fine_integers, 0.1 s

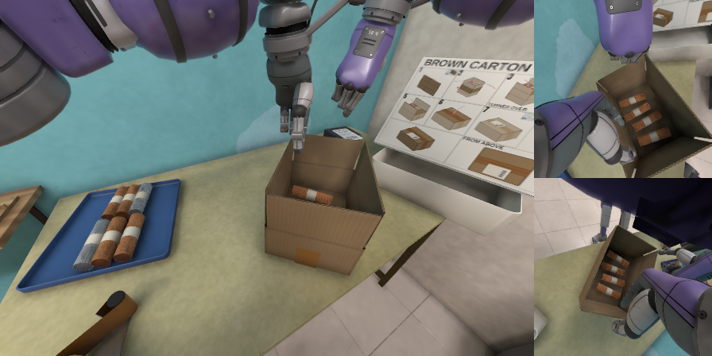R 559 -275 285, 51 -26 -82, -54 65 -54, 15, tips 15 26 124, 15 68 126, 6 44 74, -10 40 66. L 468 -127 245, -45 8 -89, -81 39 44, 27, tips 15 -18 124, 15 -76 125, 6 -43 74, -10 -40 66. Base. Camera 192 -17 392, 78 -15 -60, -18 -98 0
55922,-27470,28455,-9930,24752,-6316,1483,1485,2574,12425,1512,6761,12556,626,4353,7418,-984,4001,6637,46805,-12683,24535,14995,-23128,-4528,2654,1549,-1803,12406,1531,-7597,12500,647,-4316,7406,-1011,-4032,6588,0,0,0

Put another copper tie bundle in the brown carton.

55448,-21666,26826,-9041,25237,-5769,1504,1474,2547,12430,1486,6790,12558,621,4350,7425,-982,4000,6647,46688,-6703,24298,14113,-24289,-4226,2667,1555,-1728,12406,1528,-7596,12497,648,-4317,7417,-1009,-4032,6598,-6,-9,-1
